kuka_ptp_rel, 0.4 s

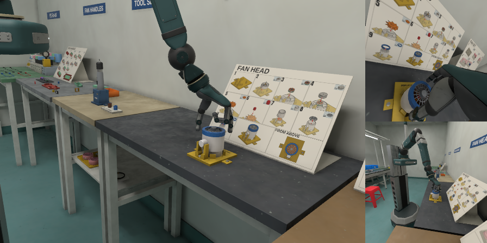R joints 12 60 99 -14 4, 633 -99 93, -2 4 -100, 97 -25 -3, 56, tips 16 -1 125, 15 95 125, 7 43 74. Torso joints 781. Base. Camera 321 -860 343, 26 93 -27, 97 -26 4

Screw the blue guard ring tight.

PTP_REL {A1 0.12, A2 -8.46, A3 4.65, A4 3.79, A5 -0.10}
GRIP(56.3)
